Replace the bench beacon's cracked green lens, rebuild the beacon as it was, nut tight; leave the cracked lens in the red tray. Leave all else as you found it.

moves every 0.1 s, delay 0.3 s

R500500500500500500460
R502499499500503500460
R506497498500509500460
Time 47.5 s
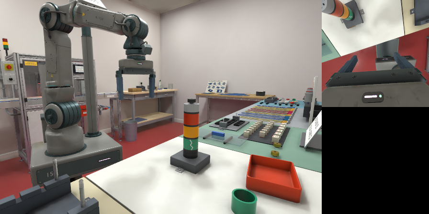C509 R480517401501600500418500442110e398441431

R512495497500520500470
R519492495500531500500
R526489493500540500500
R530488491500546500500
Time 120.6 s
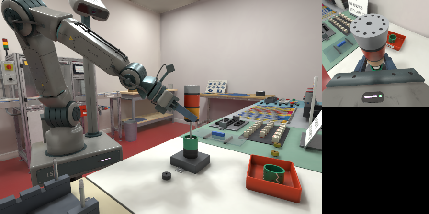C509 R527533388582557505507499400049e403454385

R500517500
R500516500
R500512500
R500508500
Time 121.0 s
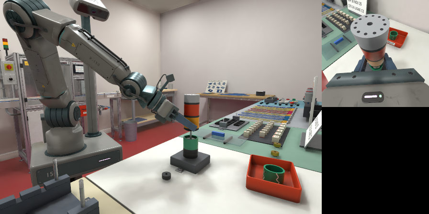C509 R527540388582558505507499400049e406456383

R500505500
R500503500
R500502500
hold
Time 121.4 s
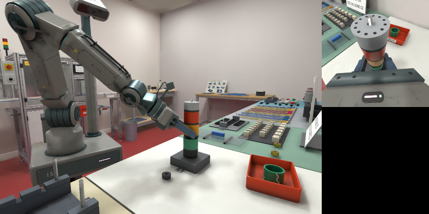C509 R527546388582558505507499400049e409458381

hold
hold
hold
hold
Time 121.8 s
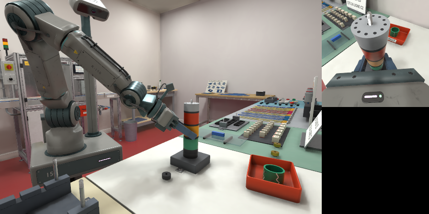C509 R527546388582557505507500400049e409458380

R500502500500500500516
hold
R500502500
hold
R496500500
R488500499
R478500498500501502500
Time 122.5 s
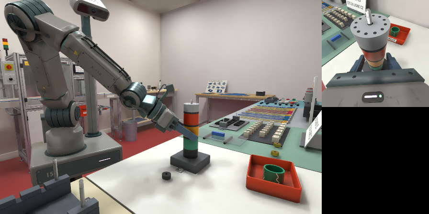C509 R527547388582557505507500400065e410459380

R468502496500503506500
R464506492500505512500
R465510485500508519500
R472514478501511523500
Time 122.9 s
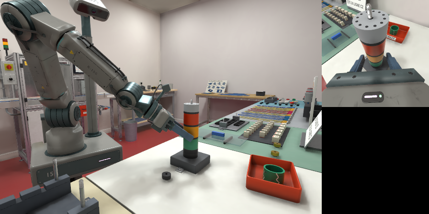C509 R523547388581558505506500400065e406457380

R481515475502513525500
R489515474503514525500
R494514475503514524500
R497515478504514524500
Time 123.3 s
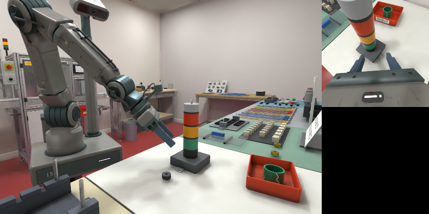C509 R509551382566575497495500400065e403450394

R498515480505514524500
R498514483506513523500
R498513485507512521500
R497510489506510517500
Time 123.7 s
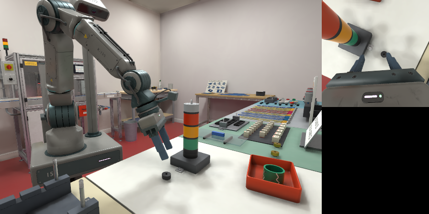C509 R506557372536593492476501403065e418450400

R498507493505507512500
R498503497503504506500
hold
hold
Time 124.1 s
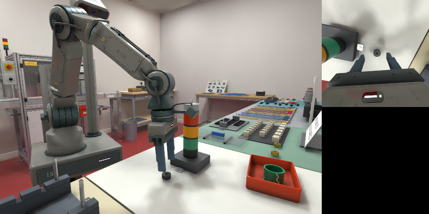C509 R505563366506600497460500408065e431457393

R500500501500500500500
hold
R500500500
hold
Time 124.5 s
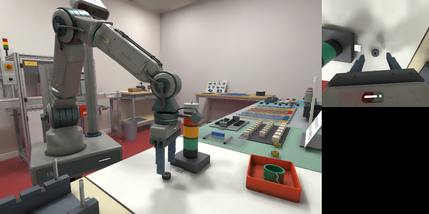C509 R505564365500600500457500410065e433459392

hold
R500503500500500500475
R500507500
R500513500
R500517500
R500516499
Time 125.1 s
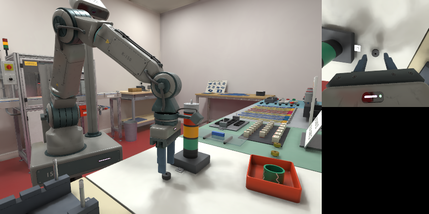C509 R505564365500600500457500410040e433459392

R500510499
R500505499
hold
R499500500
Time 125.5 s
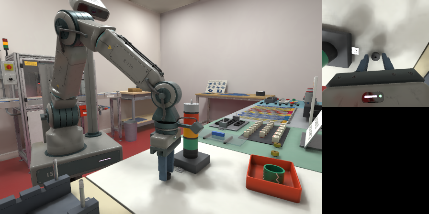C509 R505570365500600500457500410040e435461390

hold
hold
hold
R500500500500500500460
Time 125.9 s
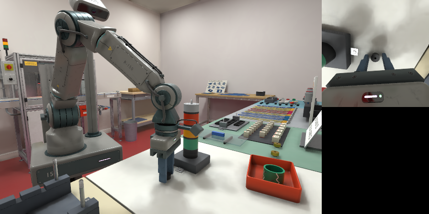C509 R505571365500600500457500410040e436462389

hold
hold
hold
R500499500
R500494500
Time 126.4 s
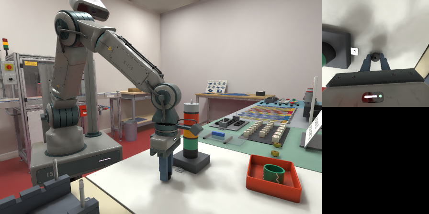C509 R505571365500600500457500410026e436462389

R500486500500498500500
R500478501500486500500
R502473502500471500500
R503468504500459500500
R505466506500454500500
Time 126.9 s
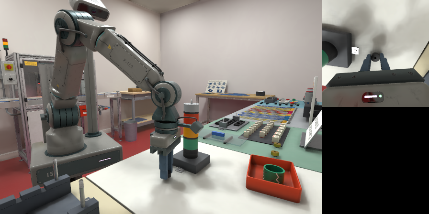C509 R505569365500600500457500410026e435461390

R506465508500452500500
R507465509500450501500
R508466510500450501500
R508467510500450500500
